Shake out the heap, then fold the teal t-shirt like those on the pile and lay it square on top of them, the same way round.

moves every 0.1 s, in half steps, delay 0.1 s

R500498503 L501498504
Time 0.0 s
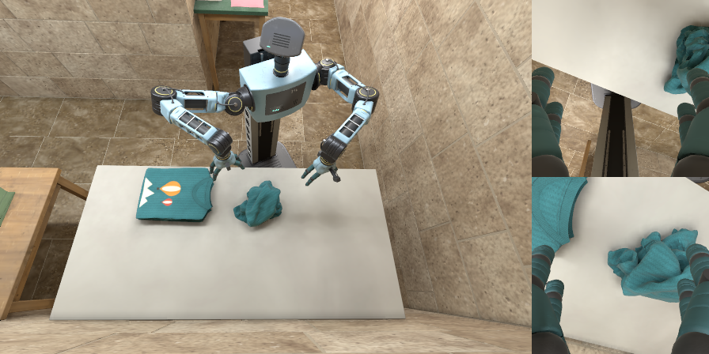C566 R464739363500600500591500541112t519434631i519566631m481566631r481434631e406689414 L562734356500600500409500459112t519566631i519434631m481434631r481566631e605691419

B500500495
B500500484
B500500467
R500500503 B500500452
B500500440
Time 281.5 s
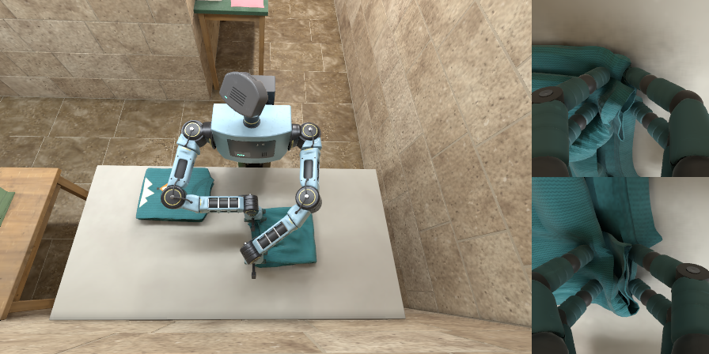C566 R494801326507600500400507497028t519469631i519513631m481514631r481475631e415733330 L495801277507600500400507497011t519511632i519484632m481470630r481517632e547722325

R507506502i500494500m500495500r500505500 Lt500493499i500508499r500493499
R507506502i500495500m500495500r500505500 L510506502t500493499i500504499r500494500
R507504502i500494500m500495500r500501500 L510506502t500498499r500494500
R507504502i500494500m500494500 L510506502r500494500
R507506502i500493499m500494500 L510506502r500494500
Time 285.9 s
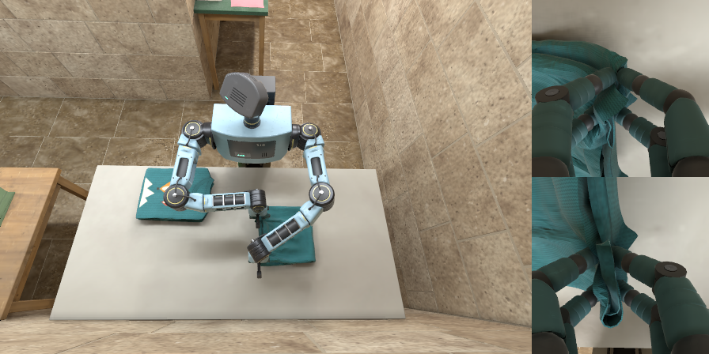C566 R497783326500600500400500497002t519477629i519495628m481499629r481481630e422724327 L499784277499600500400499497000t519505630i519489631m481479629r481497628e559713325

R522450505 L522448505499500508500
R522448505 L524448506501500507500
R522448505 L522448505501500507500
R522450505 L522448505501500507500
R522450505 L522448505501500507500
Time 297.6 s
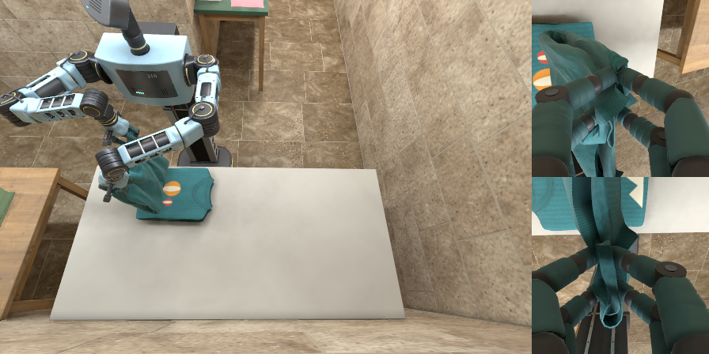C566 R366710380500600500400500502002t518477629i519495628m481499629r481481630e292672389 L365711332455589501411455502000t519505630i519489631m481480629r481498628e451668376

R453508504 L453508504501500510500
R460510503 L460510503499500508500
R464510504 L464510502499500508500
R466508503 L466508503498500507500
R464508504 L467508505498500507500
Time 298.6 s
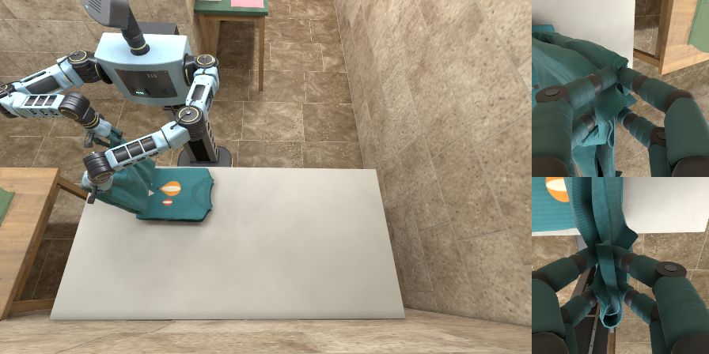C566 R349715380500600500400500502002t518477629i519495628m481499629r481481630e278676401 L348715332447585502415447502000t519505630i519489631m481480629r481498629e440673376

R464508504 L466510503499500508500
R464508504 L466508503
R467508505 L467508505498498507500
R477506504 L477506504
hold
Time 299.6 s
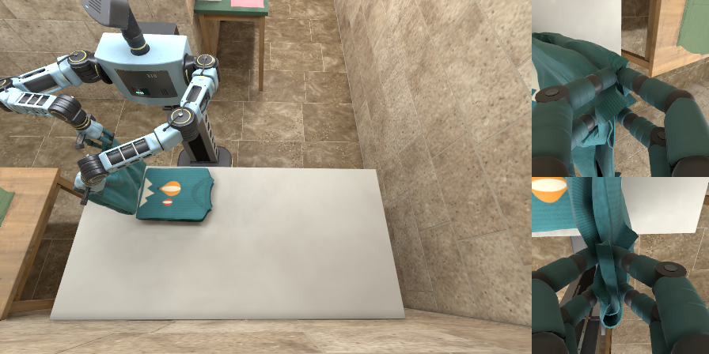C566 R342717381500600500400500502002t518477629i519495628m481499629r481481630e272677408 L340717332443582501418443502000t519505630i519489631m481480629r481498629e434676377

R503496503 L504496505
hold
hold
hold
hold
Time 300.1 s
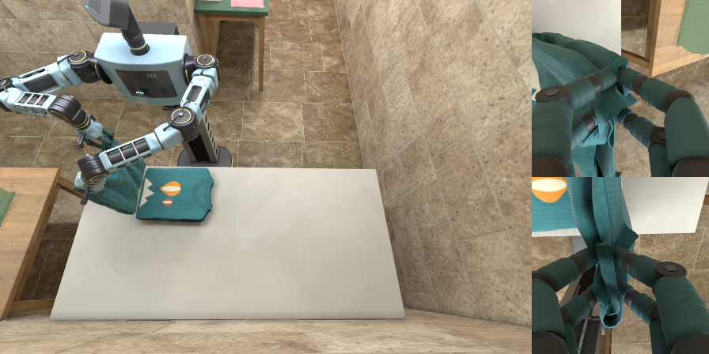C566 R342717381500600500400500502002t518477629i519495628m481499629r481481630e272677408 L340717332443582501418443502000t519505630i519489631m481480629r481498629e434676377

R503498503
hold
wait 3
R504506502 L504506502500502500500
R506514500 L506514500
R507520502 L506520500
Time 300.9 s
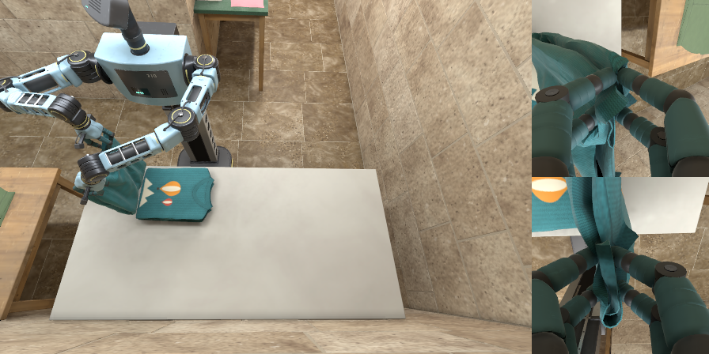C566 R342717381500600500400500502002t518477629i519495628m481499629r481481630e272678407 L340717332443582501418443502000t519505630i519489631m481480629r481498629e434676377

R507524502 L507522499
R507524502 L508524501
R506524500 L508524501
R507524499 L507524502
R508522501497500500500 L508522501
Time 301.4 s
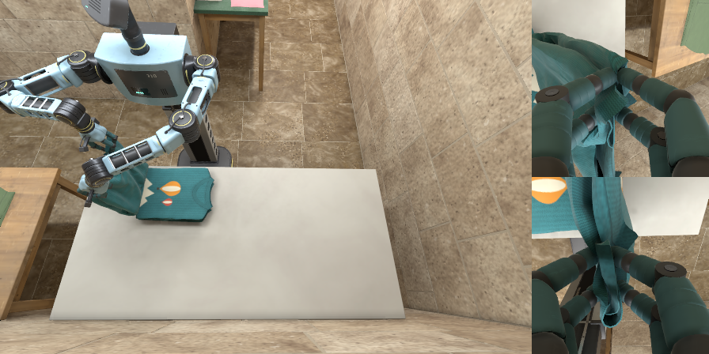C566 R343722380500600500400500502002t518477629i519495628m481499629r481481630e273680407 L341722332443582502418443503000t519505630i519489631m481480629r481498629e435679377

R514520501e505500490 L513520502
R521516503498500501500 L521518503500500500500
R525514502 L527514503
R528512502500500503500 L528512502
R528512502 L528512502
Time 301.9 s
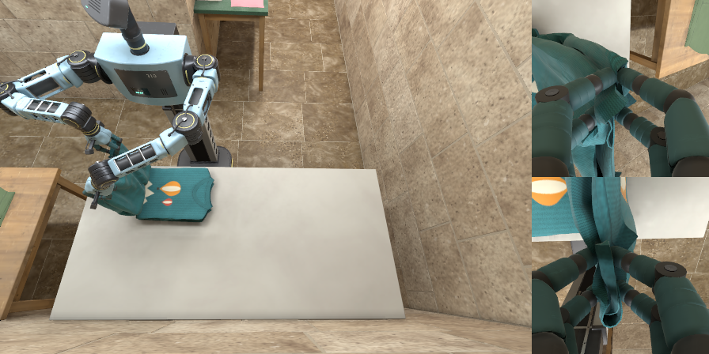C566 R346727380499600500400499502002t518477629i519495628m481499629r481481630e275680404 L344727332443582502418443503000t519505630i519489631m481480629r481498629e438680376

R527512503 L528512502
R527514503500500503500 L528514502500500497500
R527514503 L528514502
R530512504 L527514503
R530512504500502503500 L530512504
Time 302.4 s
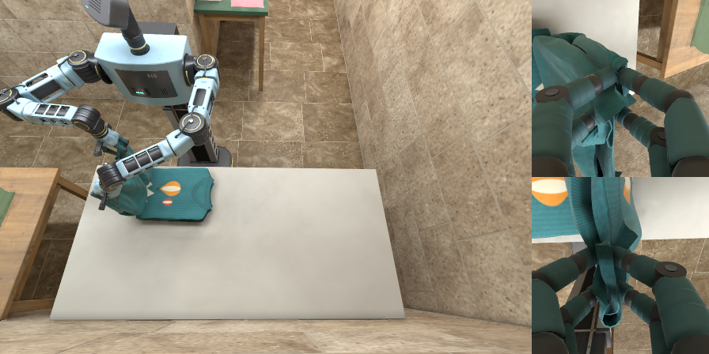C566 R351730380498600500400498502002t518477629i519495628m481499629r481481630e279681399 L349730331444583502417444502000t519505630i519489631m481480629r481498629e443682376

R531516502 L531516502
R534520503500500506500 L535518504e528502499
R537522503 L535522504
R538524504500500506500 L537522503
R538524504500500506500 L537524503
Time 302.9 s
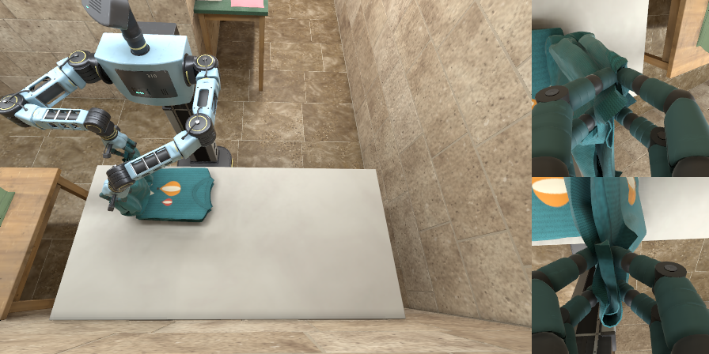C566 R357734380495600500400495503002t518477629i519496628m481499629r481481630e286683393 L355734331444583502417444502000t519505630i519489631m481480629r481498629e449682375

R535524504 L538524504500500497500
R537522503498500504500 L538524504
R537522503498500504500 L535522504
R535524504500500506500 L535522504
R535524504500500506500 L535524504
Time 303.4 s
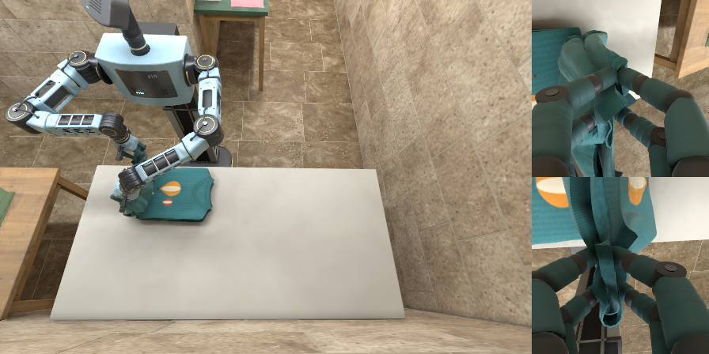C566 R365739380491600500400491503002t518477629i519496628m481499629r481481630e294686387 L363739332445584502416445502000t519505630i519489631m481480629r481498629e455684376

R535524504500500506500 L537524503
R538524504500500506500 L537524503
R538524504 L537524503
R537524503498500504500 L535524504
R535524504498500504500 L535526504
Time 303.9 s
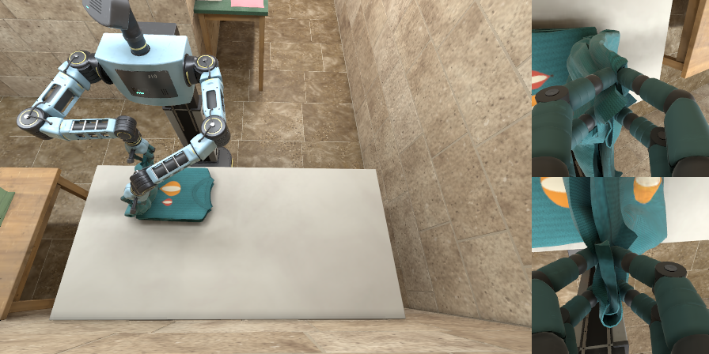C566 R372744380487599500401487503002t518477629i519496628m481499629r481481630e303688383 L370744332445584502416445502000t519505630i519489631m481480629r481498629e461687377

R535526504500500506500 L535526504
R537526503500500506500 L537526503
R537526503500500506500 L537526503
R537526503 L537526503
R535528504498500504500 L535526504
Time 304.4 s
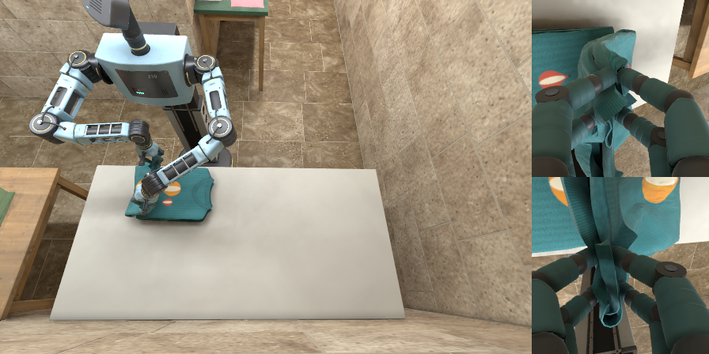C566 R379749380483599500401483503002t518477628i519496628m481499629r481481630e313691380 L377750332445584502417445502000t519505630i519489631m481480629r481498629e467689379

R535528504498500504500 L535526504
R535526504500500506500 L535526504
R537526503500500506500 L537528503
R537526503 L535526501
R535528501498500504500 L535526501
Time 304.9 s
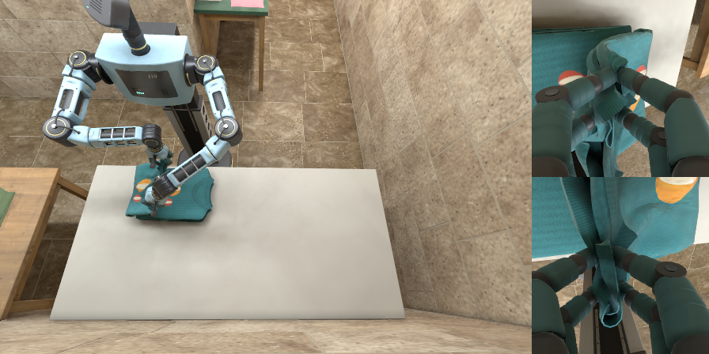C566 R387755381480598500402480502002t518477628i519496628m481499629r481481630e323694379 L385755332445584502417445502000t519505630i519489631m481480629r481498629e471692381

R534526503498500504500 L534526503
R534526503500500506500 L535528504500500497500
R532524504 L532526504
R524518503500500503500 L524518503
hold
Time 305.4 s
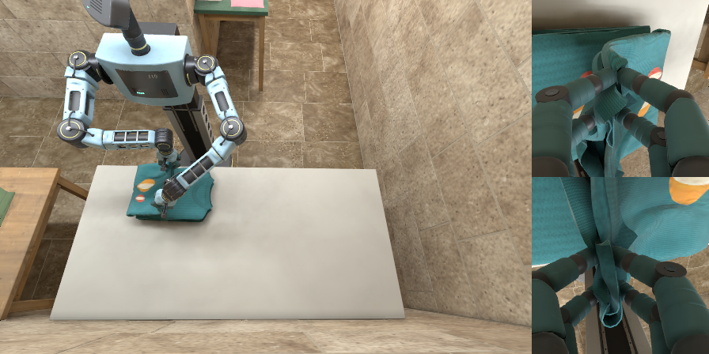C566 R394761381476597500403476502002t518477628i519496628m481499629r481481630e332696379 L392761332446584502416446502000t519505630i519489631m481480629r481498629e475694383

hold
hold
hold
hold
hold
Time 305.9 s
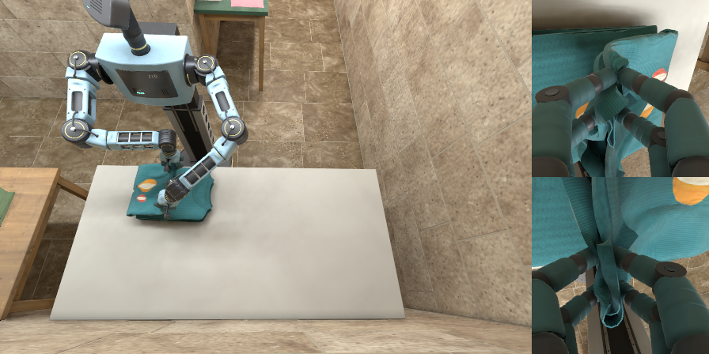C566 R395762381476597500403476502002t518477628i519496628m481499629r481481630e332696380 L393762332446584502416446502000t519505630i519489631m481480629r481498629e475694383

R497500503 L496498501
hold
hold
hold
R498498501
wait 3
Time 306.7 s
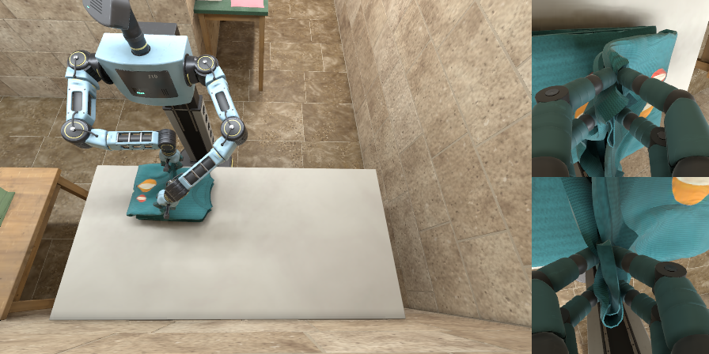C566 R394762381476597500403476502002t518477628i519496628m481499629r481481630e332696380 L393762332446584502416446502000t519505630i519489631m481480629r481498629e475695383

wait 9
R497500503 L497498503
L495498504 B500501500
R493500504 L493498504 B500503500
R490498503 L491500505 B501504500
R488498505 L490500503 B501505500
R487498503 L487500503 B501506500
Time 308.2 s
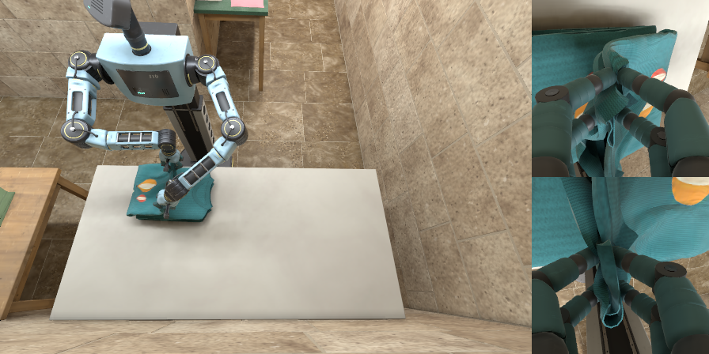C566 R395762380476597500403476502002t518477628i519496628m481499629r481481630e332696379 L393762332446584502416446502000t519505630i519489631m481480629r481498629e475695382

R483500504 L481498503 B500507500
R480500504 L478498505498500501500 B501508500
R475498505 L477498507 B501509500
R473498505 L474498507 B501510500
R471500503 L473498505 B501511500
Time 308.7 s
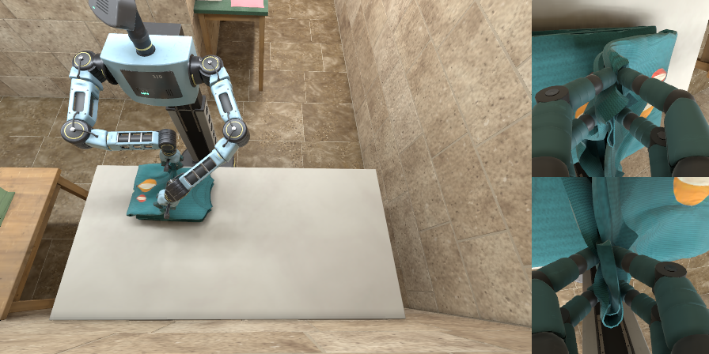C566 R395762380476597500403476502002t518477628i519496628m481499629r481481630e332696379 L393762332446584502416446503000t519505630i519489631m481480629r481498629e477695381

R470500508 L470498505 B501512500
R468500506 L466498506 B501513500
R466498506 L466498506 B501514500
R463498506 L462498508 B502515500
R461498507 L464500507 B502515500
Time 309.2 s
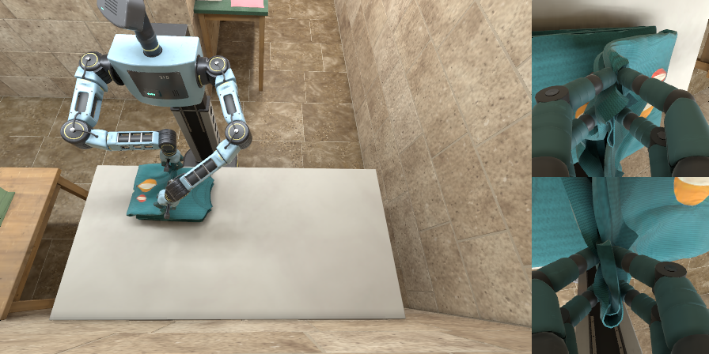C566 R395762380476597500403476502002t518477628i519496628m481499629r481481630e333695378 L393762332446584502416446503000t519505630i519489631m481480629r481498629e480695379

R461498507 L461500507 B502515500
R458498507 L458500507 B502516500
R457498508 L455498509 B502517500
R457500508 L457498508 B501517500
R457500508 L457498508 B501517500
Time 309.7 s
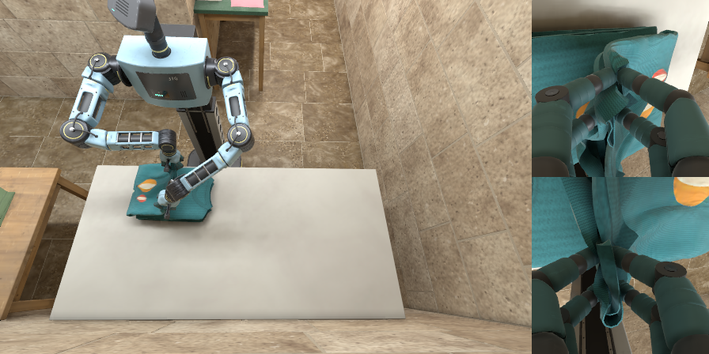C566 R395762380476597500403477502002t518477628i519496628m481499629r481481630e333695379 L393762332446584502416446502000t519505630i519489631m481480629r481498629e482696376

R455500509 L457498508 B502517500
R454498508 L456498507 B502517500
R456498507 L456498507 B502517500
R456498507 L454498508 B502518500
R457500508 L455498509 B502518500
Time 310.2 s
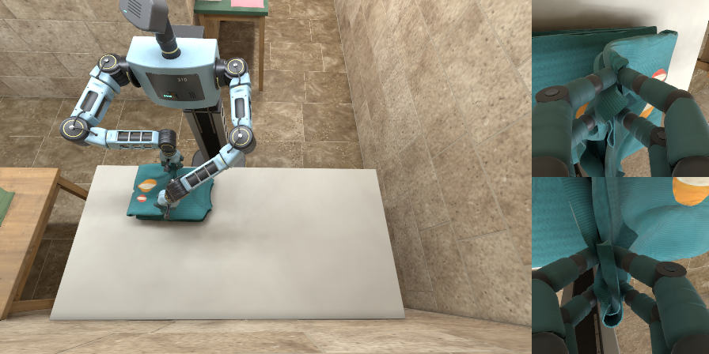C566 R395762380477597500403477502002t518477628i519496628m481499629r481481630e333693380 L393762332446584502416446503000t519505630i519489631m481480629r481498629e484696374

R457500508 L457498508 B502517500
R458500510 L458498510 B502516500
R457498508 L458498507 B502516500
R458498507 L458498507 B501516500
R461498507 L461498507 B501516500
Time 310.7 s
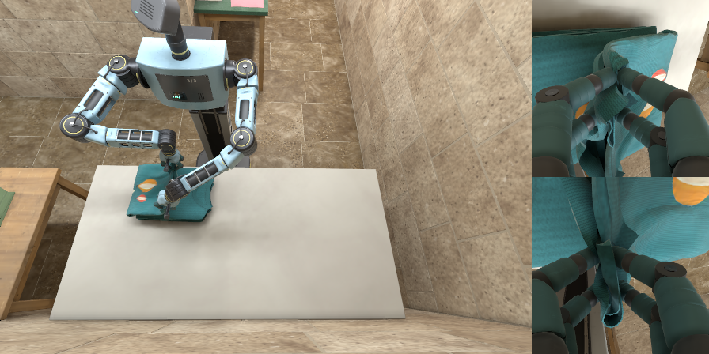C566 R395762380477597500403477502002t518477628i519496628m481499629r481481630e333692383 L393762332446584502416446503000t519505630i519489631m481480629r481498629e484696373

R464498507 L462498508 B501515500
R464498507 L465498509 B502514501
R466500506 L466498506 B502513501
R467500505 L467498505 B502513500
R470500505 L468498506 B501512499
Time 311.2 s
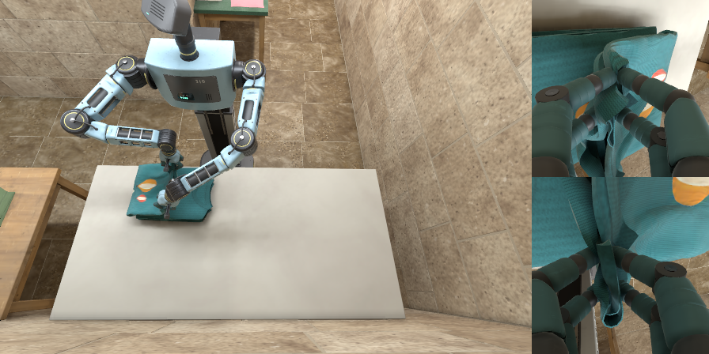C566 R394762380476597500403476502002t518477628i519496628m481499629r481481630e334691387 L393762332446584502416446502000t519505630i519489631m481480629r481498629e484697372

R474498507 L474498507 B501511500
R475498508 L477498507 B501510500
R478498505 L478498505 B501509500
R480500504 L480498504 B501508500
R483500504 L483498504 B501507500
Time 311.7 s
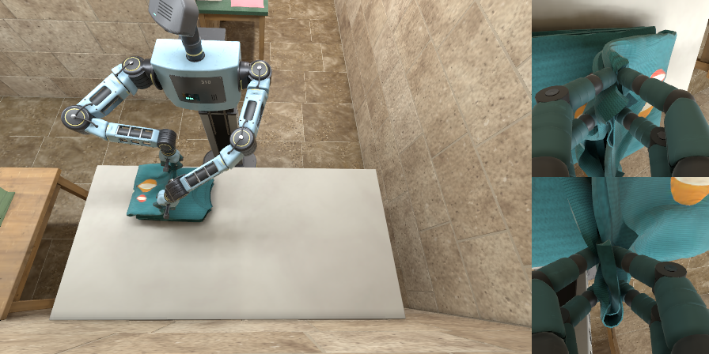C566 R394762380476597500403476502002t518477628i519496628m481499629r481481630e334690390 L392762332446584502416446502000t519505630i519489631m481480629r481498629e484697373

R485498505 L487498506 B500506500
R488498505 L491498505 B500505500
R491498505 L494498505 B500503500
L495498504 B500502500
hold
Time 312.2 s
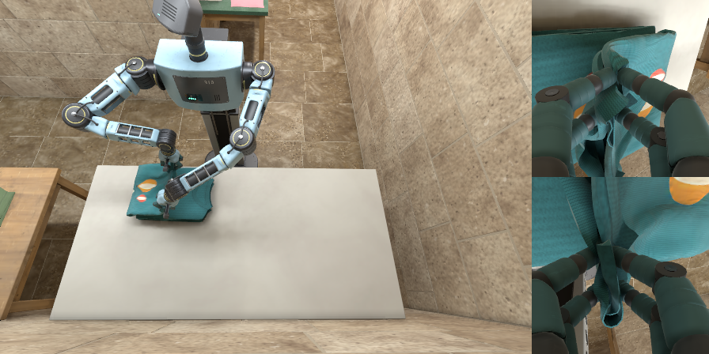C566 R394762381476597500403476502002t518477628i519496628m481499629r481481630e334689393 L392762332446584502416446502000t519505630i519489631m481480629r481498629e483697374

hold
R501498502
hold
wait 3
R511500501500500503500 L511500504
R520502502500500506500 L520502502500500503500
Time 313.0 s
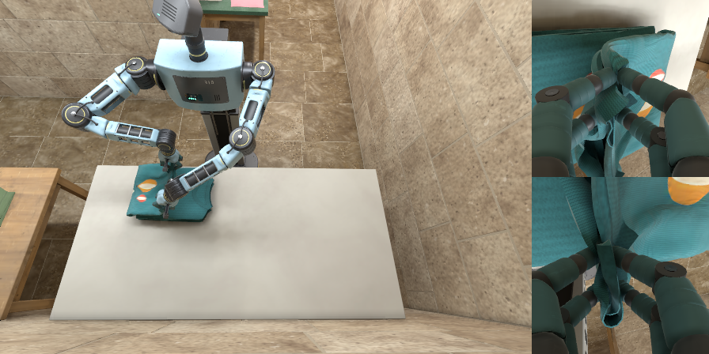C566 R394762381476597500403476502002t518477628i519496628m481499629r481481630e334689392 L392762332446584502416446502000t519505630i519489631m481480629r481498629e484697374

R527504501501500507500 L527504501
R531506500499500508500 L531504500
R531506500499500508500 L530504501500500503500
R530504501499500508500 L530504501500500503500
R530504501501502507500 L530504501500500503500
